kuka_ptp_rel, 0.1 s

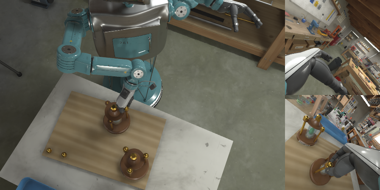R joints 124 13 -105 101 84 -102 131, 505 -85 170, 0 0 -100, 65 -76 1, 11, tips 16 28 125, 16 64 125, 6 45 63. L joints 38 132 20 134 -102 94 3, 382 424 499, 96 22 -15, 25 -94 23, 96, tips 15 12 123, 21 -106 124, 4 -106 125. Torso joints 250. Camera 1025 -99 1437, -41 7 -91, 16 99 0

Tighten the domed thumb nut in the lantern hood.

R: PTP_REL {A1 0.48, A2 2.94, A3 -0.18, A4 3.66, A5 -3.08, A6 4.66, A7 -7.50}
R: GRIP(12.2)
R: SET_thumb({thumb_x 0.2, thumb_y -1.3, thumb_z 0.4})
R: SET_index({index_x -0.2, index_y 1.5, index_z 0.1})
L: PTP_REL {A1 -0.08, A2 -0.01, A3 -0.03, A4 0.17, A5 -0.05, A6 0.01, A7 0.19}
SET_torso({t1 0.9})
